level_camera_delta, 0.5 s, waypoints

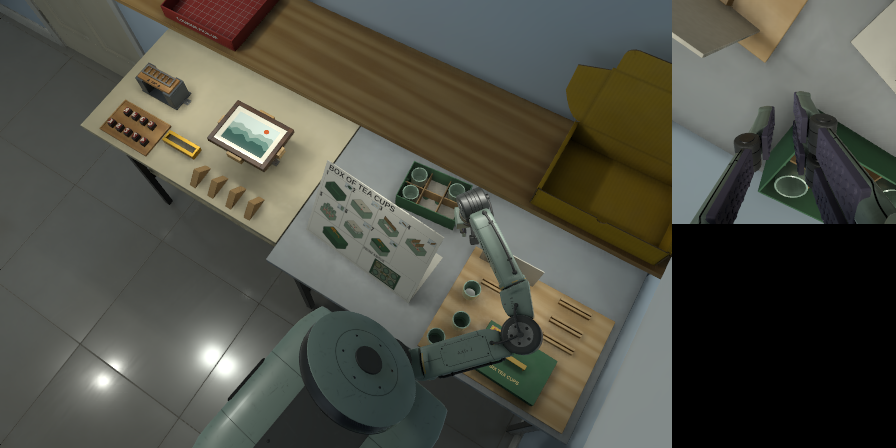R 292 1632 661, 10 99 11, -99 11 -6, 16. Base. Camera 1763, -6 92 39, 100 7 0

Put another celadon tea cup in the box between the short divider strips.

R473502341514562503500 B500500500
